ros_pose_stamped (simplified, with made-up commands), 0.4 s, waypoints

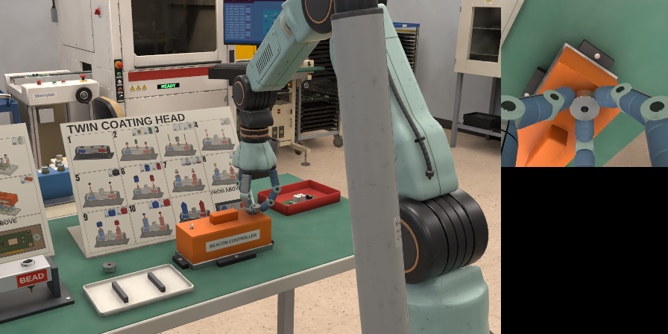R 433 -140 952, 0 0 -100, -98 18 0, 20, tips 0 -18 146, 16 9 146, -15 9 145. Base. Camera -362 715 1394, 66 -70 -29, -73 -69 0
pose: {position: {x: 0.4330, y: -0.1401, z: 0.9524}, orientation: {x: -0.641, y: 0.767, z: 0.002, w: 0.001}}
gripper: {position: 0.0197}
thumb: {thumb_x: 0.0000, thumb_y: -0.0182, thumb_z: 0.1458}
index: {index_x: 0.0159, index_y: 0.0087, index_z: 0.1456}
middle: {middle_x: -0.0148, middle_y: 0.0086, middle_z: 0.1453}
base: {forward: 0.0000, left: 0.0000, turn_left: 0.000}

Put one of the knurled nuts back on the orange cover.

pose: {position: {x: 0.4329, y: -0.1403, z: 0.9507}, orientation: {x: -0.711, y: 0.704, z: 0.002, w: 0.001}}
gripper: {position: 0.0190}
thumb: {thumb_x: 0.0000, thumb_y: -0.0198, thumb_z: 0.1458}
index: {index_x: 0.0165, index_y: 0.0093, index_z: 0.1456}
middle: {middle_x: -0.0154, middle_y: 0.0090, middle_z: 0.1453}
base: {forward: -0.0005, left: 0.0004, turn_left: 0.000}
